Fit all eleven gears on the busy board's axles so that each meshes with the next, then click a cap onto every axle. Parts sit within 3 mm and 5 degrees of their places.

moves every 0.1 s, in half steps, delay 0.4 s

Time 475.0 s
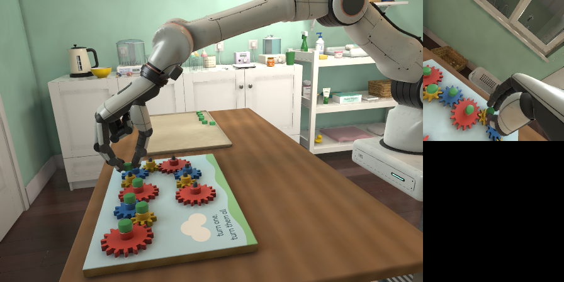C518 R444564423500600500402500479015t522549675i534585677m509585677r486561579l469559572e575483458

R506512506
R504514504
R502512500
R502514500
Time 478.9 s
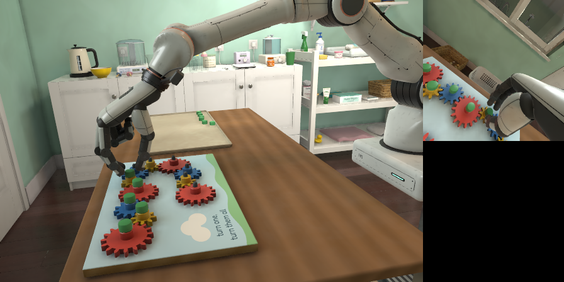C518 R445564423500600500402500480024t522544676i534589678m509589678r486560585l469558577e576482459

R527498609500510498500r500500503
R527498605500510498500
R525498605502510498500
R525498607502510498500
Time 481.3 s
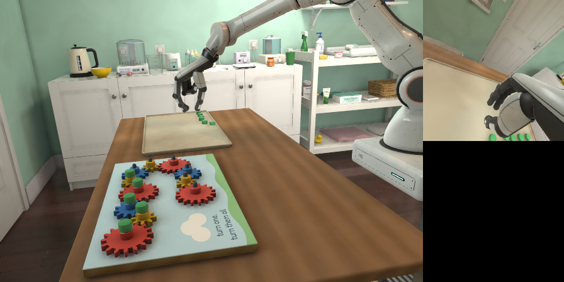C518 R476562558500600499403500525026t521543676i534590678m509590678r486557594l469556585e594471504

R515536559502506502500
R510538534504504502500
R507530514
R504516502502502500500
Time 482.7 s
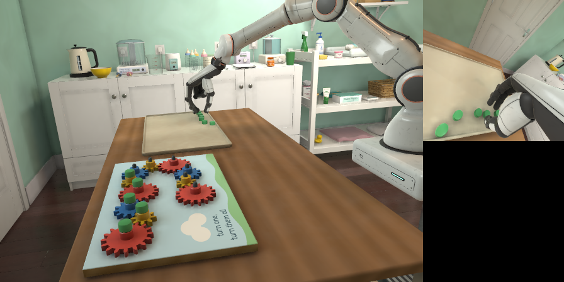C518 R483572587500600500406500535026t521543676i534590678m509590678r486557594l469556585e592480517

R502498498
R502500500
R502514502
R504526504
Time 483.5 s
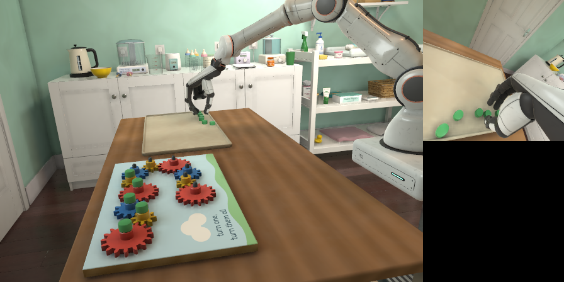C518 R483575588501600500406501535026t521543676i534590678m509590678r486557594l469556585e591481517

hold
R502502498t500504500i500495500m500496500
hold
Rt500504500i500495500m500496500
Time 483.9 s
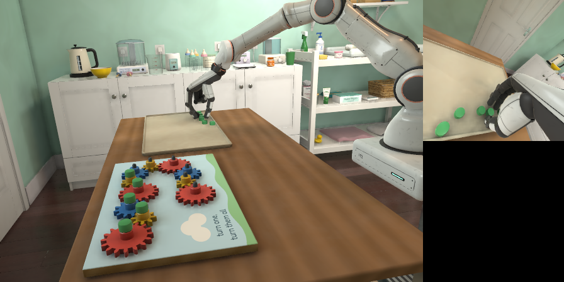C518 R483578588500600500406500535026t521543676i534590678m509590678r486557594l469556585e591481518

R504502498t500504500i500494500m500496500
Ri500494500m500496500
Rt500499500i500493499m500499500
Rt500503499i499498499m500499499
Rt500508498i499498499m500498499r500501497l501500498
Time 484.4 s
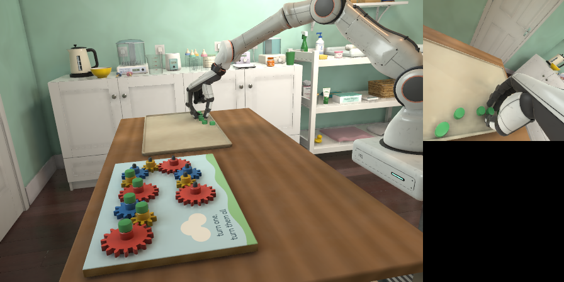C518 R483577588500600500406500535018t522547676i534586678m509586678r486557594l469556585e591481518

Rt501512497i499497498m500496498r500500496l501501496
Rr500500496
R502494498i499495498m500495498r500500496l501501496
R502476498r500500496l501501497
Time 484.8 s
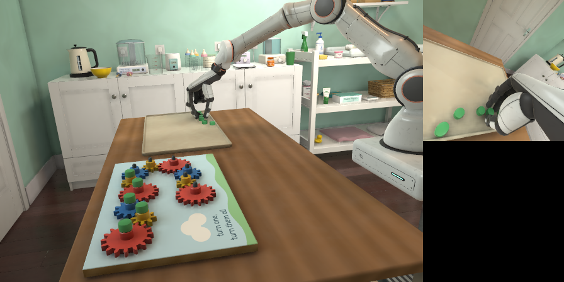C518 R483577588500600500406500535016t521546677i534582678m509584678r486557594l469556585e591481518

R500450490500498500500r500501496l501501497
R497428472r500501496l500501497
R489430446500496500500
R480446419500492500500r500501496l500501497
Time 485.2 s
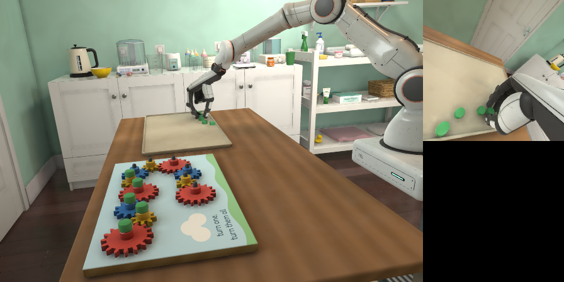C518 R483577588500600500406500535014t521548676i534583678m509584677r486557588l470557580e591481517

R475464401500490500500
R475478393500490500500r499501497l500501497
R475490391500492500500
R475496391500490498500r499502498
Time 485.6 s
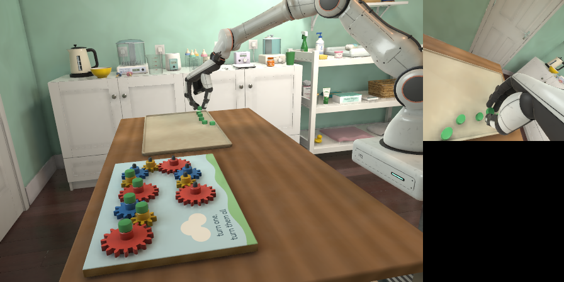C518 R481564580500600500405500532013t521548676i534583678m509584677r486558584l470558576e594474511

R477498393498490498500
R475496393498490500500
R475498391498488500500
R475498391498488500500
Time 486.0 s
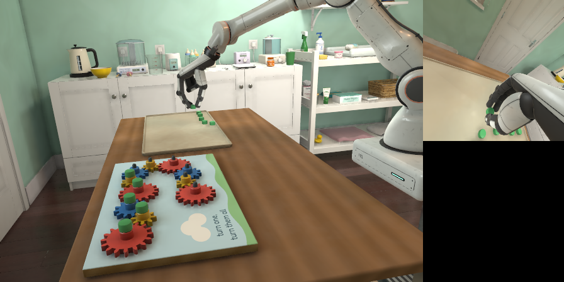C518 R475560556500600501403499526013t521548676i534583678m509584677r486559580l469560573e595469501

R477498393500490500500
R477496393500490500500
R475496391498488500500
R475498393498488502500
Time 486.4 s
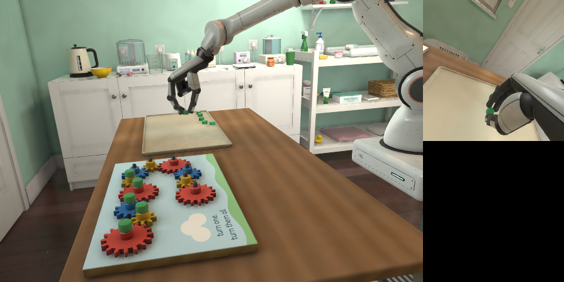C518 R469560533500600500402500518013t521548676i534583678m509584677r485560580l469560573e594467493

R475500391498490502500t502510497r500501499
R475498393498490500500
R475498393498488500500
R475498393498488500500
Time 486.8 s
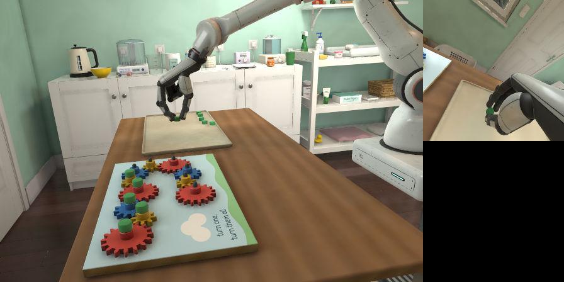C518 R463560509500600501400500510013t521548676i534583678m509584677r485560580l469560573e592467486

R475498393500490502500
R475498393500490502500
R475498393498490502500
R475498393498490500500
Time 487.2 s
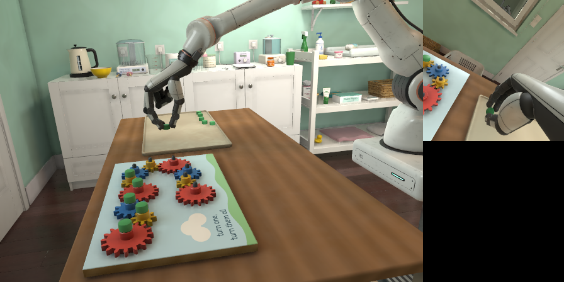C518 R457560486501600500400501501013t522549676i534583678m509584677r486561579l469560572e588469479

R475498393498492500500
R475498395498492502500
R478502407498492502500
R482506423498494502500
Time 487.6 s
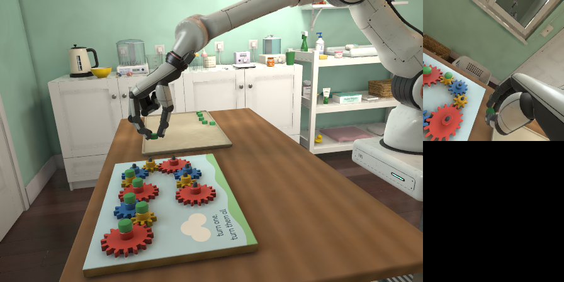C518 R451560463500600501400500494013t522549676i534583678m509584677r486561579l469560572e583473471

R487512447498496502500
R495514472
R500514490
hold
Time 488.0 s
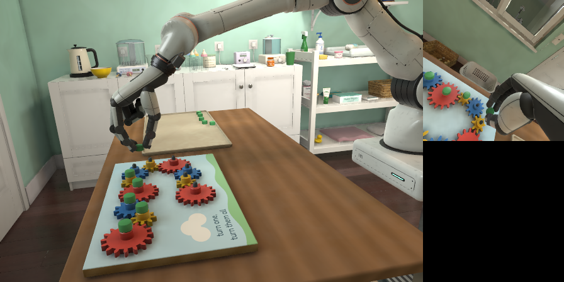C518 R445561441501600500401501488013t522549676i534583678m509584677r486561579l469560572e578479464

R500498502
hold
hold
hold
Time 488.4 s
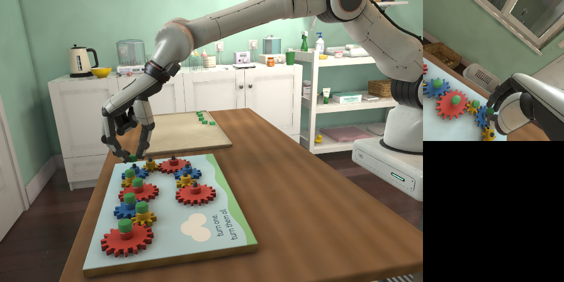C518 R444564435500600500401500487013t522549676i534583678m509584677r486561579l469560572e576481462

R502498502
R502498504
hold
R502498504
hold
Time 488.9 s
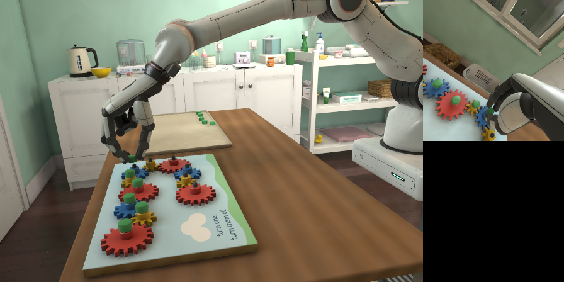C518 R444564435500600500401500487013t522549676i534583678m509584677r486561579l469560572e576481462

hold
R504506502
R504512504
R504514504
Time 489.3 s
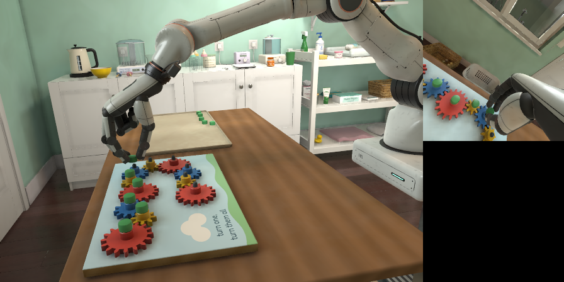C518 R444564435500600500401500487013t522549676i534583678m509584677r486561579l469560572e576481462

R502512502
R500512502
R502514502
R502512500
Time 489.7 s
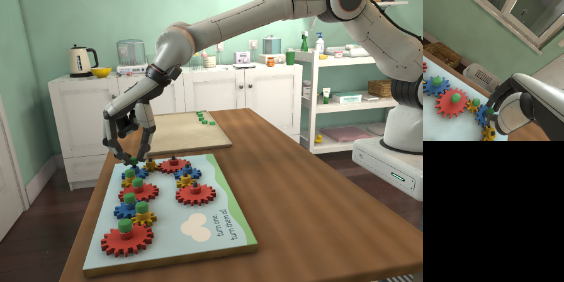C518 R444566436500600500401500487013t522549676i534583678m509584677r486561579l469560572e576481462

R502514500
hold
hold
Rt502514496i499494499m500495498r500500501
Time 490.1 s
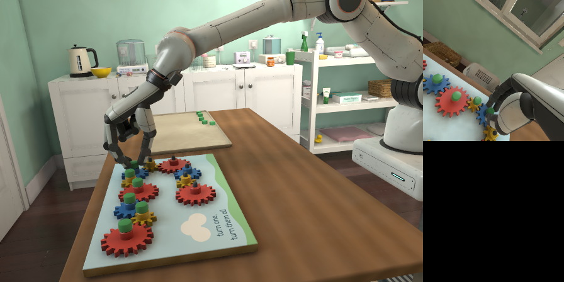C518 R444568436500600500401499487013t522548676i534583678m509583677r486561579l469560572e576481462

R502510500t503525492i498489497m499490496r500500502l501499501
R502514500t505536485i496483494m499484493r500500501
R502518500t505537485
Rr500501499l500500499
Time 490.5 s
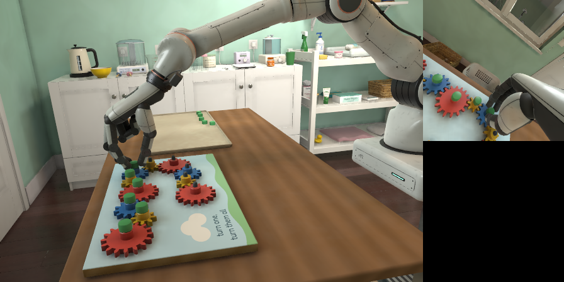C518 R444569436499600500401499487013t522548676i534582678m509583677r486561579l469560572e576482462

R502516502
R502510502
R502504502
R502496502
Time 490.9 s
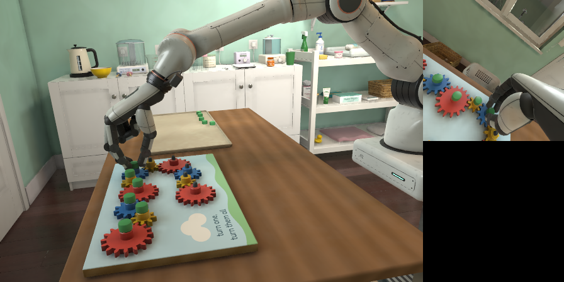C518 R444569436499600500401499487011t522549676i533581678m508581676r486561580l469559573e576482462

R502490500
hold
hold
Rt503528490i498487495m500489495
R500490502t501510497i499496498m500496498
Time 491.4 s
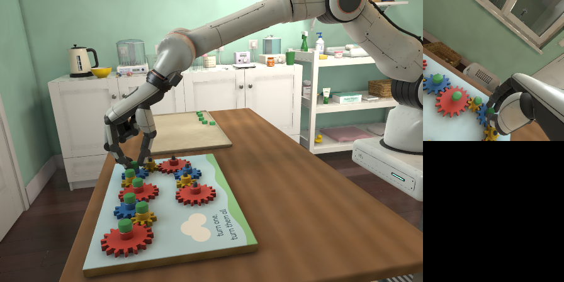C518 R444569436500600500401500487011t522549676i534582678m508582677r486561580l469559572e576482462

Rt500499500i500501500m500501500
Rt500499500i499501500
Rt500499500i499501500m500501500
Rt500499500i500502500m500502500
Rt500495500i500507500m500506500r500499502l500499502
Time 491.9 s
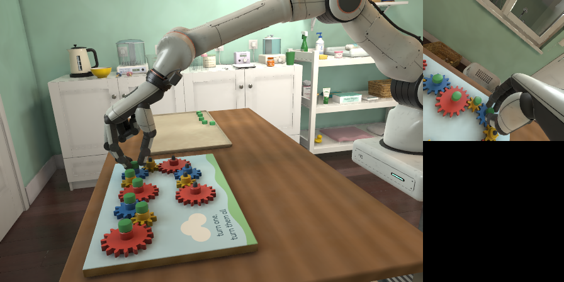C518 R444568436500600500401500487014t522548676i534583678m509583678r486561580l469559572e576482462

Rr500500505l501497504
Rm500504500r500497508l501498507
Rr499499506l501499504
R502496500r500496506l500500502
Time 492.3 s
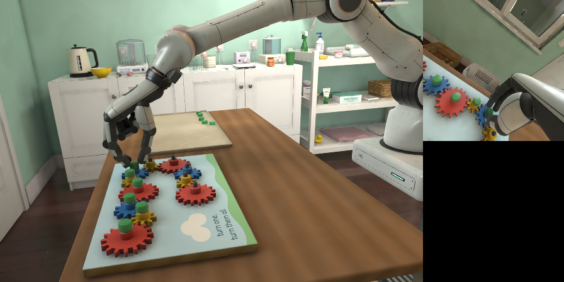C518 R444567436500600500401500487019t522546676i534586678m508586677r486561580l469559573e576481462

R502482500r500498505l500500502
R504466508
R512466539500502500500r500500503l501500502
R522478575500506500500l501500502
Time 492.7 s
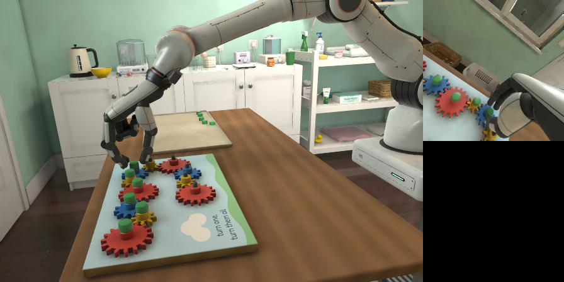C518 R444567436500600500401500487026t522542676i533590678m509590677r486558589l469556579e576481462

R527492599500510500500l501500502
R529496607500510500500l500500503
R529498609500512498500
R531498609500512498500l500499502
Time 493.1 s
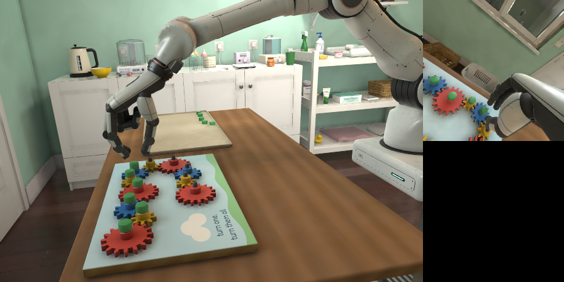C518 R446562444500600500401500489026t522542676i533590678m509590677r486557593l470556581e580477466

R531498607502512498500
R531498609502514498500
R529498607502514500500
R529500609502512500500
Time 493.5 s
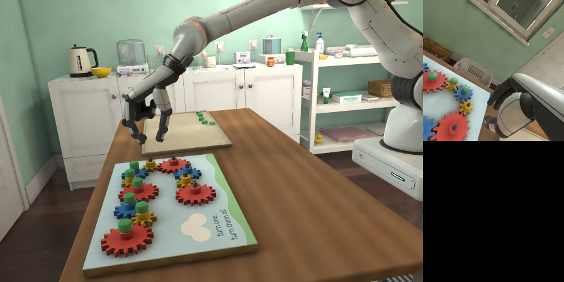C518 R452561467499600499400499497026t522542676i533590678m509590677r486557594l469556584e586471474

R529500607500512498500
R529498609500514498500
R531498609502514500500
R531498607502514500500
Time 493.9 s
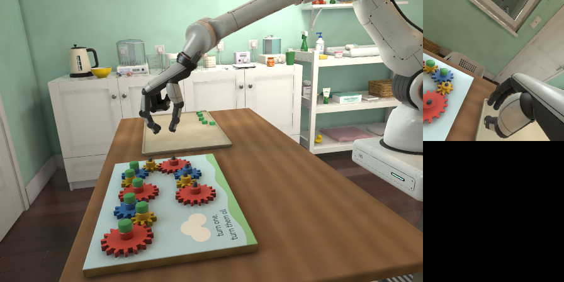C518 R459561491499600500400499507026t522542676i533590678m509590677r486557594l469555585e591467481

R529498607502514500500
R529498609502514498500
R531498607502514498500
R531498607502514500500
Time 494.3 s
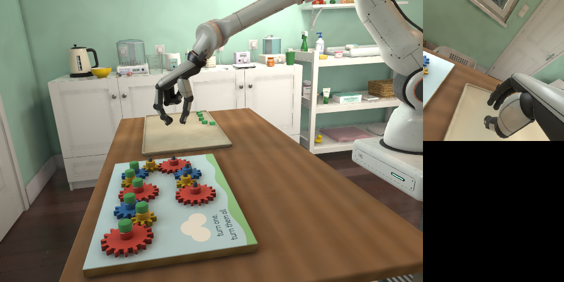C518 R465561514499600499402500518026t522542676i533590678m509590677r486557594l469555585e594466488

R529498605502514500500
R529496607502514500500
R529498605502512500500
R529500605502512500500
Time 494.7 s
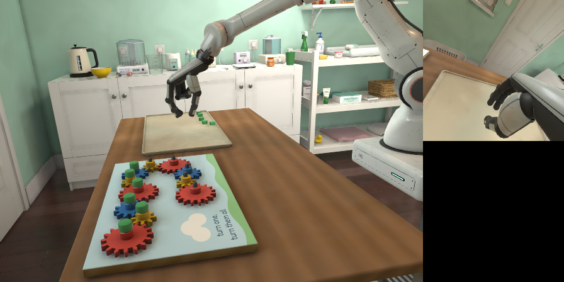C518 R472561538500600499404500528026t522542676i533590678m509590677r486557594l469555585e595466495

R531506603502512500500
R529516597502510500500
R522530577502508500500
R516542551502506500500
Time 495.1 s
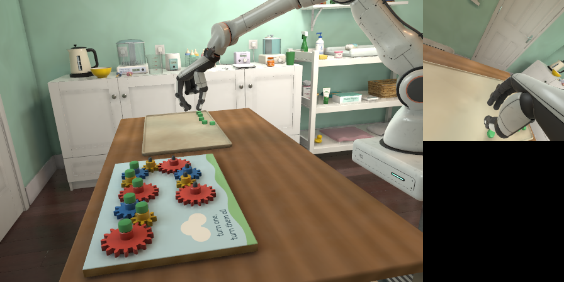C518 R478561562500600500407500537026t522542676i533590678m508590677r486557594l469555585e595469503

R509538524502504502500
R504524508502504502500
R502510498
hold
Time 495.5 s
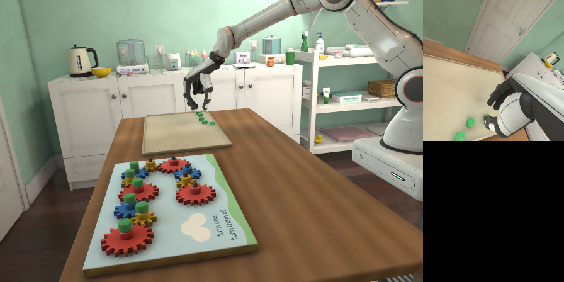C518 R483568579501600499410501543026t522542676i533590678m508590677r486557594l469555585e594474510

hold
hold
hold
hold
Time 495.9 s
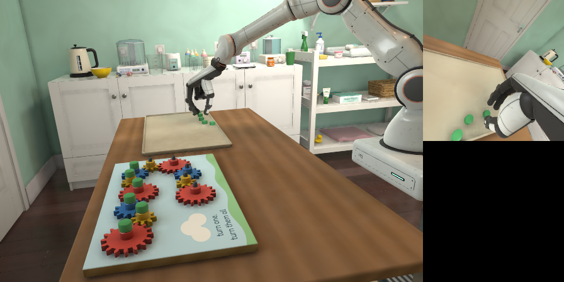C518 R483572580500600500410500544026t522542676i533590678m508590677r486557594l469555585e593475511

R502496496
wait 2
R502498498
hold
R502500498
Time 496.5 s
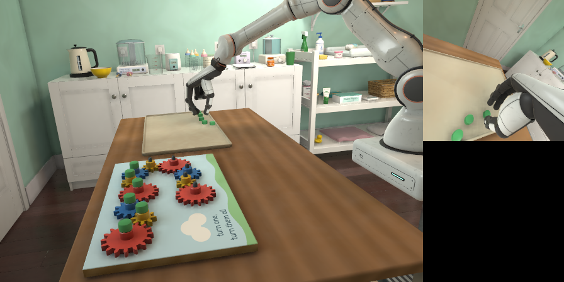C518 R483572580500600500410500544026t522542676i533590678m508590677r486557594l469555585e593475511

R502514502
R502528504
R504528502
R504516500
R502508498
R502504498
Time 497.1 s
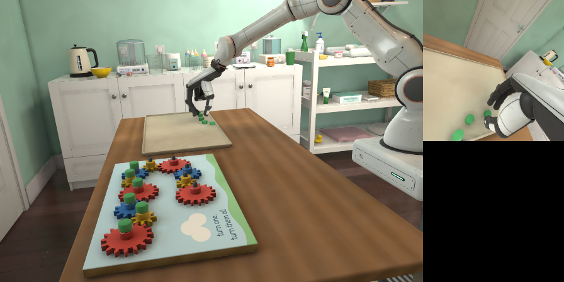C518 R483575580500600500410500544026t522542676i533590678m508590677r486557594l469555585e593476512

Rt499501500
hold
hold
Rt500504500i500495500m500496500
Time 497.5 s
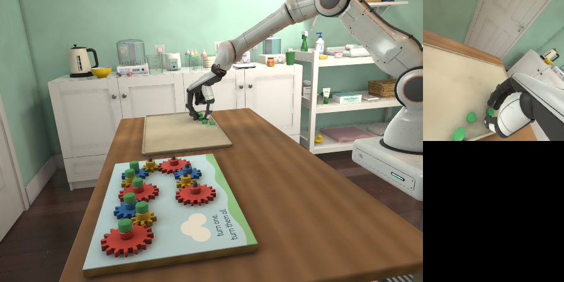C518 R483578580500600500410500544026t522543676i533590678m508590677r486557594l469555585e592476512

hold
Rt500504500i500494500m500496500
Rt500504500i500494500m500496500
Ri500494500m500496500
Rt499500500i500499500m500496501
Rt500499500m500496500
Rt500505499i500496499m500500499l501500499
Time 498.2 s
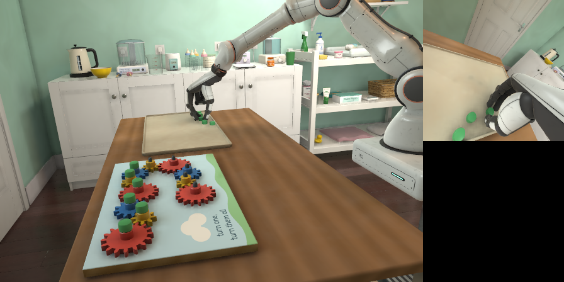C518 R483577580500600500410500544017t522546677i534584679m508585677r486557594l469555585e592476512

Rt501509498i499494498m500499498r500501497l501501497
Rt501512497i499492498m500497498r500500496l501501496
R502494498r500500496l501501496
R502478498i499494498r500500496l501501496
R500454490500498500500r500500496l501501497
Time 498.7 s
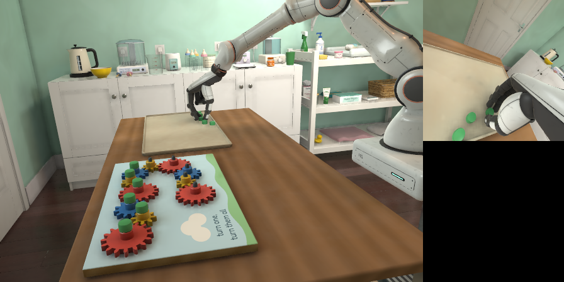C518 R483577580500600500410499544015t521546677i534582679m509583678r486557594l470555584e592476512

R497432476r500501496l500501497
R492430452500496500500r500501496l500501497
R486444425500492500500
R481464405500490498500r499501496l500501497
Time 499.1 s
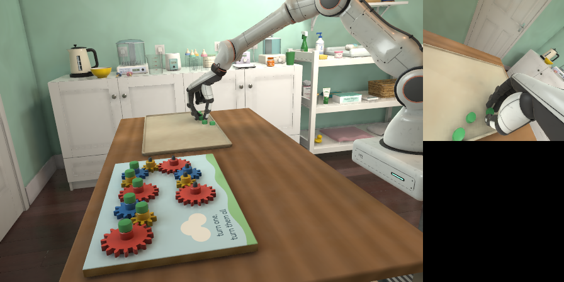C518 R483575580500600500410500544013t521547677i534581678m509582677r486557588l470557579e593475511

R479476397500490498500
R479488395500492500500t502511497r499501497l500501497
R479494397498490500500
R477498397498490500500r500502498
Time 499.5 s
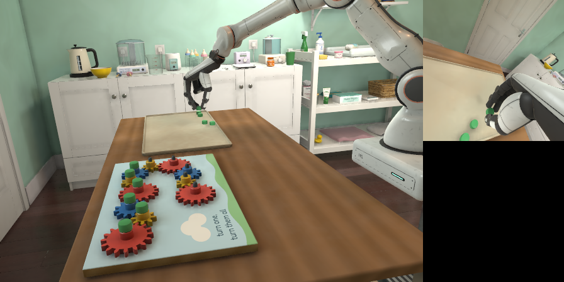C518 R480562568499600500408499540013t521547677i534582678m509582677r486558584l470558576e596469503

R477498397498490500500
R479498393500488500500
R479498395500488500500
R479496395498490500500
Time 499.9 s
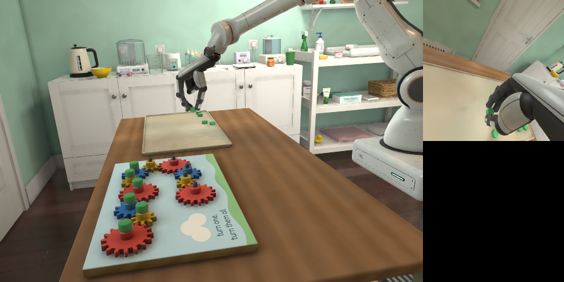C518 R475560545500600500406500534013t521548676i534582678m509582677r486559580l469559573e597465495

R479498395498490500500
R479498397498488500500
R479498395498488500500
R479498397498488500500
